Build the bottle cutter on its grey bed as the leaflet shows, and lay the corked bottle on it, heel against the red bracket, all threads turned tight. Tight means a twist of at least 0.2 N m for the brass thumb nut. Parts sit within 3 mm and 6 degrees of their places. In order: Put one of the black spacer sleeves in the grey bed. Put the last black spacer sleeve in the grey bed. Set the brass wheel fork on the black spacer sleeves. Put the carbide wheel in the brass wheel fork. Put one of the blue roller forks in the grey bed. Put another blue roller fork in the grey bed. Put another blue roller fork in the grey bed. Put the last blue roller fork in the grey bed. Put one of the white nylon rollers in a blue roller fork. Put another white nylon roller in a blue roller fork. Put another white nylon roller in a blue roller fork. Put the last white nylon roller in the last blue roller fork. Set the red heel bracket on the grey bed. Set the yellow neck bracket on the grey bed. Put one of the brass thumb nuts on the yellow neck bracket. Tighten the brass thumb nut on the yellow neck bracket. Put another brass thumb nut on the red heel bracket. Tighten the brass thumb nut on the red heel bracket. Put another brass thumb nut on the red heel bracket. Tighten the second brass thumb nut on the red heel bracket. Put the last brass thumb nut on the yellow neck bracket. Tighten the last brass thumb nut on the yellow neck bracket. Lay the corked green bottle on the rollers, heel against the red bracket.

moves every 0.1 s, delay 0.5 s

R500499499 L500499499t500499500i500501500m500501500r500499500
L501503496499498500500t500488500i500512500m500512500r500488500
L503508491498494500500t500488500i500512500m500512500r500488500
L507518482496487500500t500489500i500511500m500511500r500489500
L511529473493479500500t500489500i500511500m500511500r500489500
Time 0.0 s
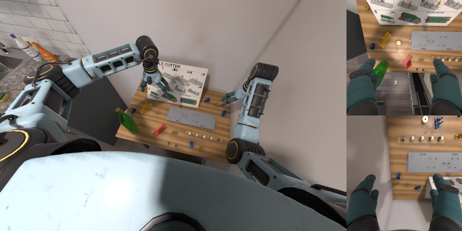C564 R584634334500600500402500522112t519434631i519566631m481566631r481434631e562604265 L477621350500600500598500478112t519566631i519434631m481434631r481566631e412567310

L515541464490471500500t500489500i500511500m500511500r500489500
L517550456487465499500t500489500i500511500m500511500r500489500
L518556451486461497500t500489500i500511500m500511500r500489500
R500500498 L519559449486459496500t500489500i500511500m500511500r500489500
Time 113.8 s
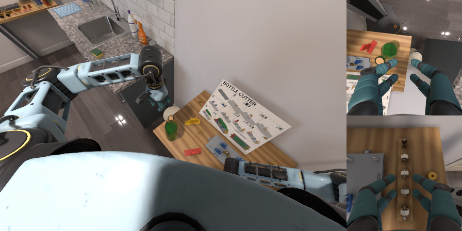C563 R583685234534585461425500434034t519475631i519525631m481525631r481475631e616584238 L485612322500600501427499568026t518521631i519479631m481479631r481520631e410568309

hold
hold
hold
R500500499t500505500i500495500m500495500r500504500
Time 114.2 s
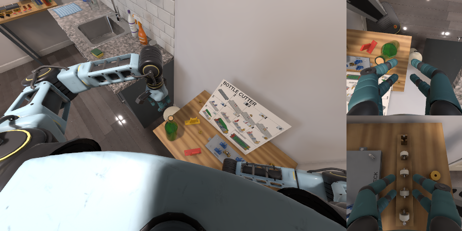C563 R583690234535585461425500434034t519475631i519525631m481525631r481475631e614587239 L485612322500600501427499568026t518521631i519479631m481479631r481520631e410568309

hold
Rt500505500i500495500m500495500r500504500
Rt500505500i500495500m500495500r500504500
Rt500505500i500495500m500495500r500504500
Rt500505500i500495500m500495500r500504500
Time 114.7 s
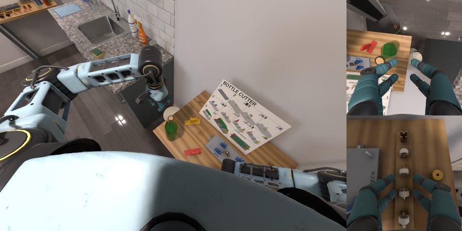C563 R583692234534585461425500434034t519475631i519525631m481525631r481475631e613588239 L485612322500600501427499568026t518521631i519479631m481479631r481520631e410568309

Rt500505500i500495500m500495500r500504500
Rt500505500i500495500m500501500r500499500
Rt500505500i500495500m500501500
Rt500505500i500495500
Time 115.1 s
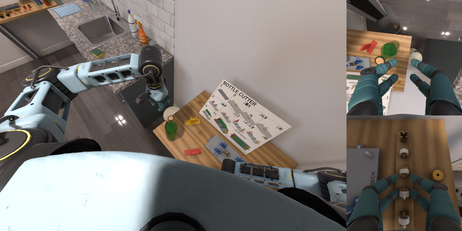C563 R583692234534585461425500434022t519481631i519519631m481520631r481480631e613588239 L485612322500600501427499568026t518521631i519479631m481479631r481520631e410568309

Rt500505500i500495500
Rt500505500i500495500
Rt500504500i500495500
Rt500503499i500494498m500492498r500506499
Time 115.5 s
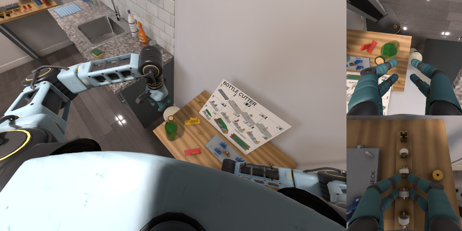C563 R583692234534585461425500434010t519487631i519514631m481517632r481481631e613588239 L485612322500600501427499568026t518521631i519479631m481479631r481520631e410568309

Rt500502499i500496499m500494499r500504500
Ri500498499m500499499r500499500
Rt500504498i500493497m500495498r500504498
R500496500i500493497r500505498
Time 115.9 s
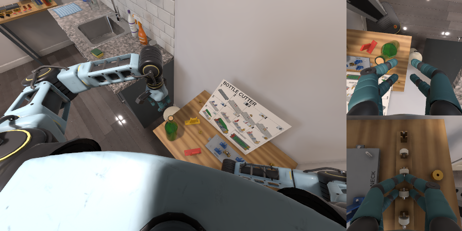C563 R583692234534585461425500434000t519493631i519508631m481518632r481480631e613588239 L485612322500600501427499568026t518521631i519479631m481479631r481520631e410568309

R500493500
R500488499e505493502
R500485499r500504499
R500485500
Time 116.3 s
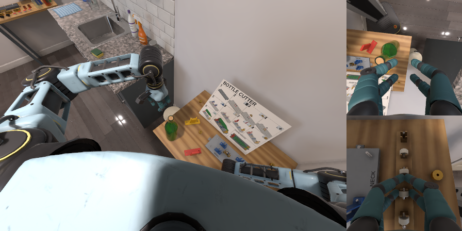C563 R583692234534585461425500434000t519494631i519507632m481517631r481481631e613588239 L485612322500600501427499568026t518521631i519479631m481479631r481520631e410568309

R502486504i500494497
R508485512
R515483523500500499500
R523482537t500503499i500495498
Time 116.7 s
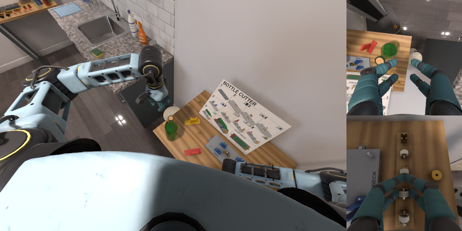C563 R583690234534585461425500434000t519495631i519507631m481516631r481482631e613587239 L485612322500600501427499568026t518521631i519479631m481479631r481520631e410568309

R529482546
R530486548
R526491542
R518497529
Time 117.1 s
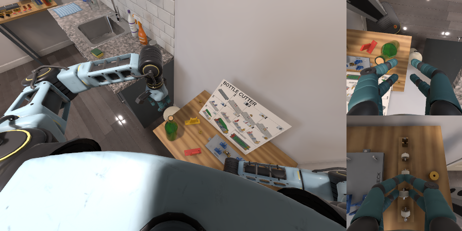C563 R584685235534585461425500434000t519495631i519507631m481516631r481482631e616584239 L485612322500600501427499568026t518521631i519479631m481479631r481520631e410568309

R510501517
R505502508t500502499
hold
Ri500496498
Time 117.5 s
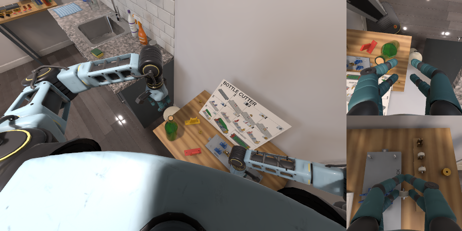C563 R593680249535585461425500434000t519494631i519507631m481516631r481481631e618579240 L485612322500600501427499568026t518521631i519479631m481479631r481520631e410568309

hold
R499500499
hold
hold
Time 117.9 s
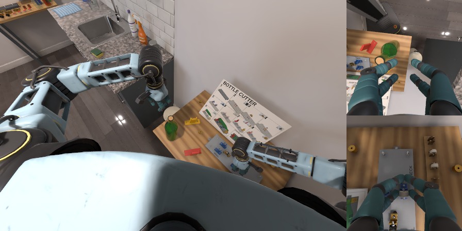C563 R597679256535585461425500434000t519494631i519507631m481516631r481481631e618578242 L484612322500600501427499568026t518521631i519479631m481479631r481520631e410568309

hold
R499500497500499500500i500496498
R498500496501498501500
hold
R499500497
R500502498500500500500
R500504499
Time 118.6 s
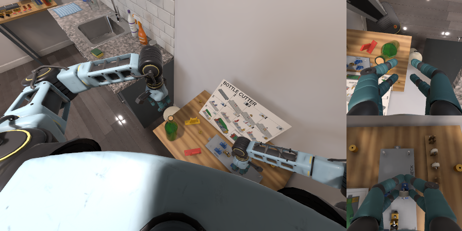C563 R598679257535585461425501434000t519494631i519507631m481516631r481481631e618578242 L484612322500600501427499568026t518521631i519479631m481479631r481520631e410568309

R499505500
R499505500
hold
R499502499
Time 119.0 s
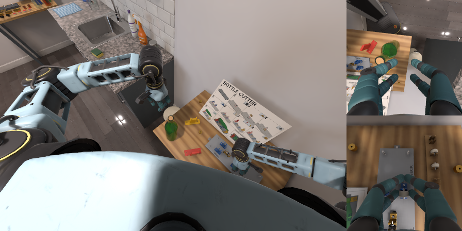C563 R597680256535586462426500433000t519494631i519507631m481516631r481481631e618578242 L484612322500600501427499568026t518521631i519479631m481479631r481520631e410568309

hold
Rt500502499
hold
hold
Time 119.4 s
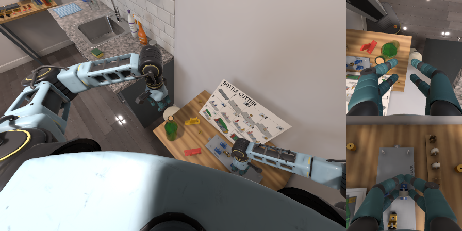C563 R597681256535586462426500433000t519494631i519507631m481516631r481481631e618579242 L484612322500600501427499568026t518521631i519479631m481479631r481520631e410568309

Rt500501499
hold
hold
Rt500502499i500497498
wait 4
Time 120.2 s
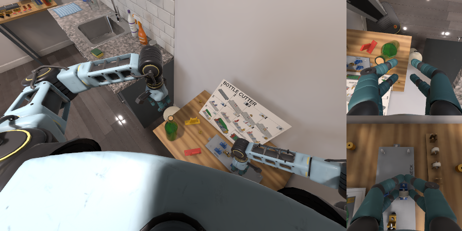C563 R597682256535586462426500433000t519494630i519507630m481516631r481481631e618579243 L484612322500600501427499568026t518521631i519479631m481479631r481520631e410568309

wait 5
Ri500496499
hold
hold
R500501499
R500504499
R500506499
R499507499
R499506499
R499505499
hold
hold
hold
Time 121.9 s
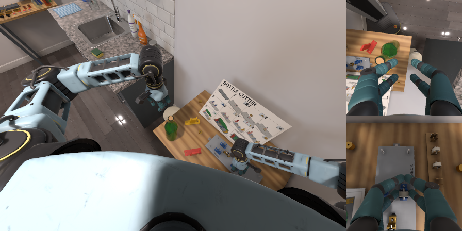C563 R597683256535586462426500433000t519494630i519507631m481516631r481481631e617580243 L484612322500600501427499568026t518521631i519479631m481479631r481520631e410568309

hold
hold
hold
hold
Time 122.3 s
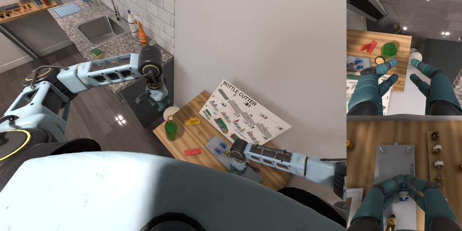C563 R597685256535586462426500433000t519494630i519507631m481516631r481481631e616581243 L484612322500600501427499568026t518521631i519479631m481479631r481520631e410568309

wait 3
Rt500499500i500500499m500497499r500503499
Rt500490501i500509500m500502500r500499500
Rt500483500i500517500m500506500r500496500
Rt500484500i500517500m500507500
R500500499i500511500r500497500
Rt500497500
R500497499i500501500m500501500
R499494499
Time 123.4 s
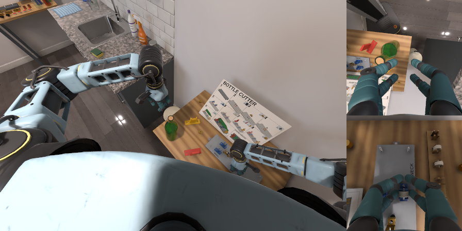C563 R597685256535586462426500433007t519488631i519511631m481517631r481480631e616581243 L484612322500600501427499568026t518521631i519479631m481479631r481520631e410568309

R498488499
R496484497i500499500
R488483493t500501500
R477485487
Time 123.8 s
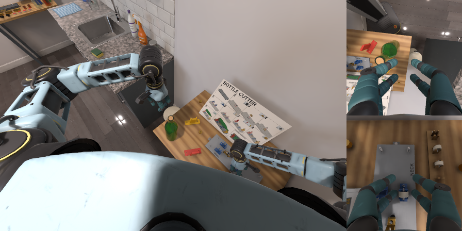C563 R597685256535586462426500433033t519476631i519525631m481523631r481477631e616581243 L484612322500600501427499568026t518521631i519479631m481479631r481520631e410568309

R465493480499501500500
R455502474e488516508
R453509473499502500500e483521511
R457512476
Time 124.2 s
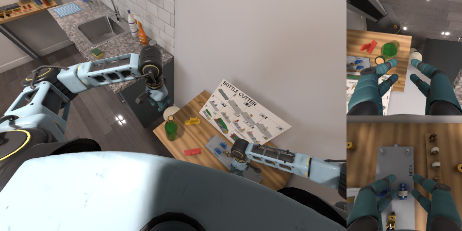C563 R597681255535586462426500433032t519476631i519524631m481523631r481477631e617579242 L484612322500600501427499568026t518521631i519479631m481479631r481520631e410568309

R469512482
R480511489
R490508494
hold
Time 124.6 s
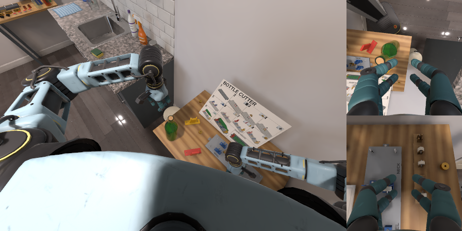C563 R585680249535585461426500433031t519477631i519524631m481523631r481477631e617581242 L484612322500600501427499568026t518521631i519479631m481479631r481520631e410568309

hold
hold
hold
hold
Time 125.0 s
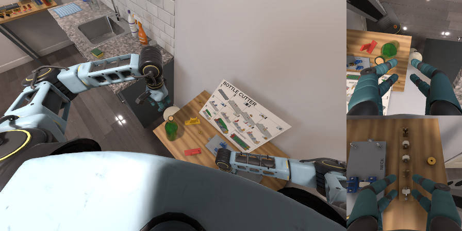C563 R576684244534585461425500434031t519477631i519524631m481523631r481477631e612587245 L485612322500600501427499568026t518521631i519479631m481479631r481520631e410568309

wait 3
R500503498t500498500i500501500m500502500r500498500
R500507498
R500513498500500499500
R500518498
R500517498
R499514498
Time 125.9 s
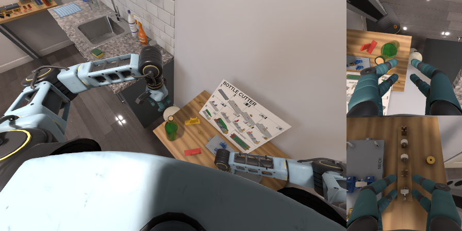C563 R575685244534585461425500434031t519477631i519524631m481523631r481477631e611588245 L485612322500600501427499568026t518521631i519479631m481479631r481520631e410568309

R500508499501500500500
hold
hold
hold
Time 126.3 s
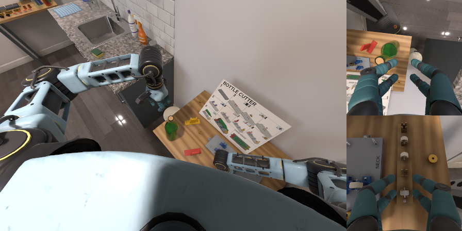C563 R575689243535585460425500434033t519475631i519524631m481525631r481475631e609590246 L485612322500600501427499568026t518521631i519479631m481479631r481520631e410568309

hold
Rt500505500i500496500m500495500r500504500
hold
Ri500496500m500495500r500504500
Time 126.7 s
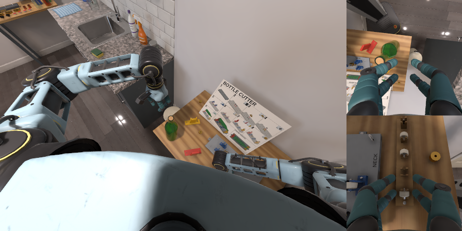C563 R575692243535585461425501434033t519475631i519525631m481525631r481475631e608592246 L485612322500600501427499568026t518521631i519479631m481479631r481520631e410568309

Rt500505500i500496500m500495500r500504500
Ri500496500m500495500r500504500
Rt500504500i500496500m500495500r500504500
Rt500505500i500496500m500500501r500504500
Ri500496500m500501500r500499500
Rt500505500i500496500r500499500
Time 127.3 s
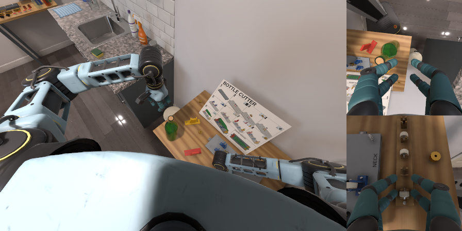C563 R575692243535585461425501434025t519479631i519521631m481521631r481479631e608592246 L485612322500600501427499568026t518521631i519479631m481479631r481520631e410568309

Rt500505500i500496500m500500499
Rt500505500i500496500
Rt500505500i500496500
Rt500505500i500496500
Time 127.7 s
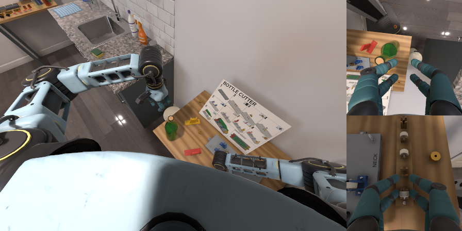C563 R575692243535585461425501434016t519485631i519517631m481518632r481482631e608592246 L485612322500600501427499568026t518521631i519479631m481479631r481520631e410568309

Ri500496500
Ri500496500
Ri500496500
Rt500502499i500498499m500498499r500502499
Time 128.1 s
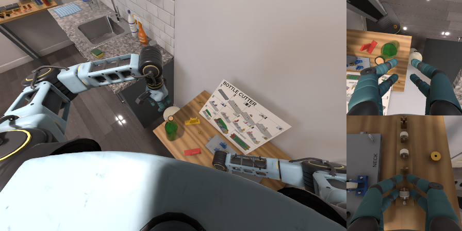C563 R575692243535585461425501434005t519491631i519512631m481519631r481481631e608592246 L485612322500600501427499568026t518521631i519479631m481479631r481520631e410568309

Rt500504499i500495498m500495499r500506499
R499498499t500504498
R499495499
R500490499
R500486499
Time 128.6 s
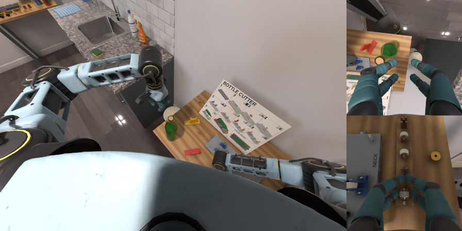C563 R575692243535585461425501434000t519495631i519508631m481519631r481481631e608592246 L485612322500600501427499568026t518521631i519479631m481479631r481520631e410568309

R500485500
R500487502
R500487508
R500486519
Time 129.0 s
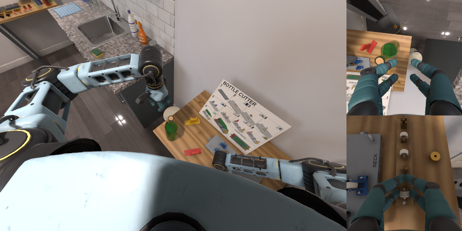C563 R575691243535585461425501434000t519496631i519508631m481518631r481483631e608592246 L485612322500600501427499568026t518521631i519479631m481479631r481520631e410568309

R500484534i500496498
R501483550
R501484562
R501486569t500502499
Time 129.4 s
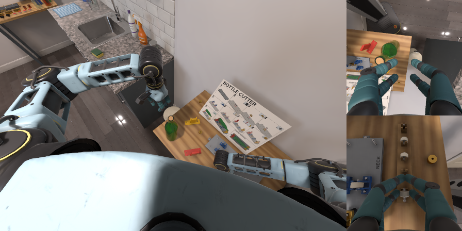C563 R575687243535585461425501434000t519495631i519508631m481518631r481483631e610589245 L485612322500600501427499568026t518521631i519479631m481479631r481520631e410568309

R501490566
R501494557
R501498541
R500502525
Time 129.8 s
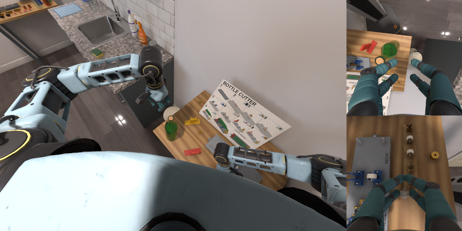C563 R575682253535585461425501434000t519496631i519508631m481518631r481483631e610588249 L485612322500600501427499568026t518521631i519479631m481479631r481520631e410568309

R500503512
hold
R500501501
hold
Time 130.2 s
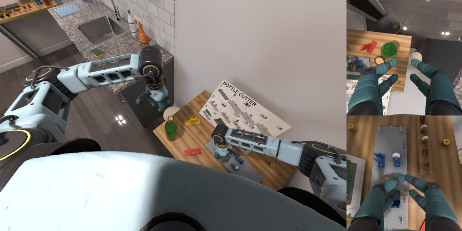C563 R576679274535585460425500434000t519495631i519508631m481518631r481483631e606587257 L485612322500600501427499568026t518521631i519479631m481479631r481520631e410568309

hold
Ri500497499
hold
hold
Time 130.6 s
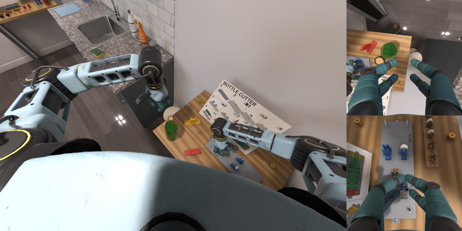C563 R576679281535585461425500434000t519495631i519508631m481518631r481483631e603588260 L485612322500600501427499568026t518521631i519479631m481479631r481520631e410568309

R500500498501500501500i500497498
hold
R501500497
R500500498
R500502498t500502499
R500504499
R500505499
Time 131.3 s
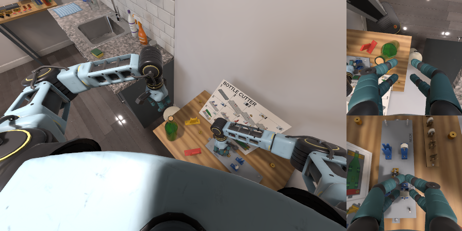C563 R576680281534586461425501434000t519495631i519508631m481518631r481483631e603588260 L485612322500600501427499568026t518521631i519479631m481479631r481520631e410568309

R500505499
hold
R500502499
hold
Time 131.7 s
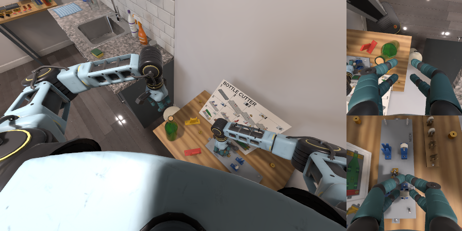C563 R576680280534586462425500434000t519495631i519509630m481518631r481483631e603588260 L484612322500600501427499568026t518521631i519479631m481479631r481520631e410568309

hold
hold
hold
hold
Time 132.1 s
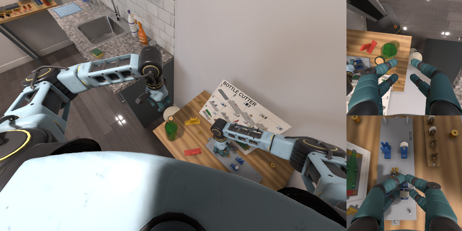C563 R576682280534586462425500434000t519495631i519509630m481518631r481483631e603588260 L485612322500600501427499568026t518521631i519479631m481479631r481520631e410568309

R500502499
R500504499
R500507499
R499507499
R500506499
R500504499
R500503499
